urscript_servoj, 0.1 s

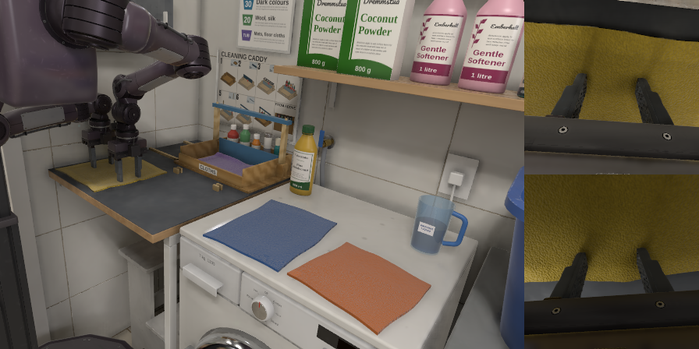R joints 77 -10 -114 83 -67 -10 93, 324 109 866, 0 0 -100, 100 1 0, 55. L joints -22 -8 15 120 -15 -97 89, 325 274 866, 0 0 -100, 100 1 0, 54. Torso joints 835. Base. Camera -294 -907 1321, 74 57 -35, 63 -77 8
servoj([1.3422, -0.1821, -1.9868, 1.4411, -1.1735, -0.1762, 1.6288]) # right
rq_move(128) # right
servoj([-0.3888, -0.1369, 0.2557, 2.1002, -0.2616, -1.6900, 1.5517]) # left
rq_move(129) # left
set_torso([0.835])
set_base([0.000, 0.000, 0.0000])

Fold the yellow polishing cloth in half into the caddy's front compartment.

servoj([1.3390, -0.1823, -1.9907, 1.4352, -1.1698, -0.1758, 1.6240]) # right
rq_move(150) # right
servoj([-0.3911, -0.1362, 0.2551, 2.0953, -0.2615, -1.6843, 1.5524]) # left
rq_move(149) # left
set_base([0.000, 0.000, 0.0004])
